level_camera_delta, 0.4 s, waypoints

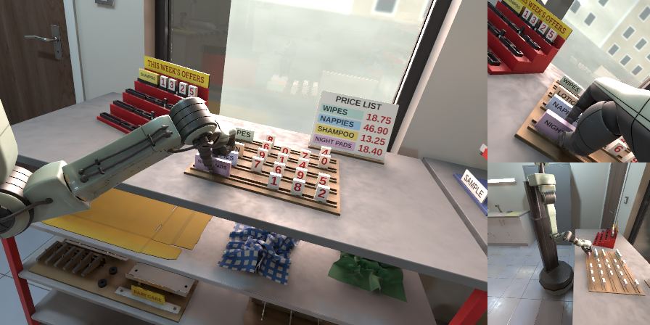R -31 369 703, 9 94 33, 27 -34 90, 2, tips 19 41 149, 21 72 150, 7 52 90, -13 48 80. Base. Camera 1269, 6 46 89, 99 -14 0

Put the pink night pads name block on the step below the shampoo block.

R500495500500500500498t500507498i501493498m500500497r500500497 B500500500
